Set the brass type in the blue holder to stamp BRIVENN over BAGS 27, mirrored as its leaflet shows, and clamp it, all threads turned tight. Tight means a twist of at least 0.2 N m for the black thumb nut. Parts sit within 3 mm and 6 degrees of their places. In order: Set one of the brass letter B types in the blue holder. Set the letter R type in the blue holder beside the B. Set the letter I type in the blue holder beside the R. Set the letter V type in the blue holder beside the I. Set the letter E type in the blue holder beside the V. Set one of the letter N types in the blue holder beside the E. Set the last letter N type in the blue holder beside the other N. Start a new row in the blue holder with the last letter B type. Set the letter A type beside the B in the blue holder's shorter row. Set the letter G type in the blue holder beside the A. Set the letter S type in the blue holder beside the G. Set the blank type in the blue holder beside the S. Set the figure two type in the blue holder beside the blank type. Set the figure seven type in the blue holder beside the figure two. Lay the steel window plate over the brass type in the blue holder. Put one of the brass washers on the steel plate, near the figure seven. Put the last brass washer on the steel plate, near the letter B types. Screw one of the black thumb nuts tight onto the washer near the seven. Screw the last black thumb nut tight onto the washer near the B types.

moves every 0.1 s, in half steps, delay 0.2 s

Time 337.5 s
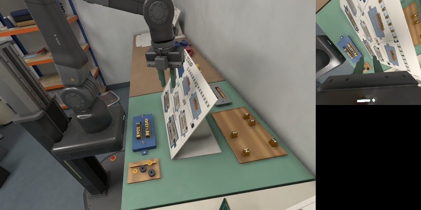C538 R505570365501600504592500461026e422470384

R615442468502534498500
R619468464502534498500
R623498462502532498500
R619536464502532498500
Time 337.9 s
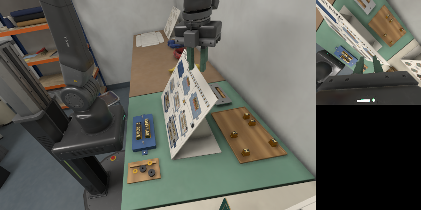C538 R531555357504600505577500437026e443474381

R609566467502534496500
R598586473502534496500
R588596474500534496500
R580606476500534496500
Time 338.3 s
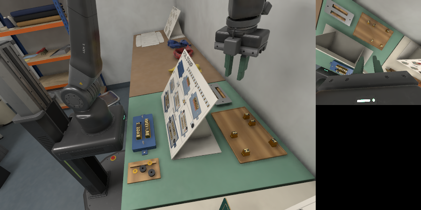C538 R553564351506600505562501421026e461482377

R574610477500532494500
R572614479500532494500
R570614481500534496500
R568614481500534496500
